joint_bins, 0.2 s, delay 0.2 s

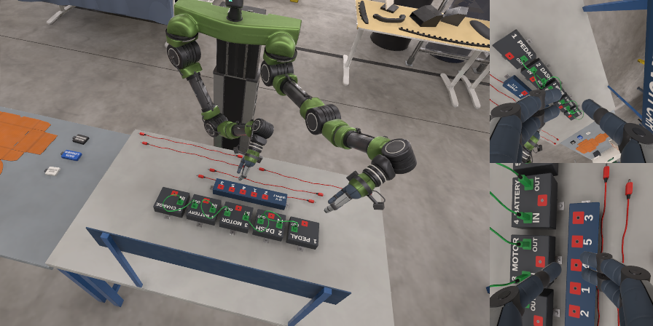R joints -59 31 98 -49 -98 -156, 471 170 161, 23 -27 -94, -97 -14 -20, 23, tips 0 -21 145, 12 19 146, -12 20 146. L joints 35 90 31 61 -96 138, 737 495 467, 14 -40 -90, 80 -49 35, 26, tips 0 22 146, 12 -21 147, -12 -21 147. Torso joints 587. Base. Camera 1242 272 1203, -63 -8 -78, -22 97 8

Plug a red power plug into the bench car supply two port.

120 135 103 127 120 121 47 128 128 128 128 128 128 128 128 128 128 128 128 128 128 128 52 128 128 128 128 128 128 128 128 128 128 128 128 128
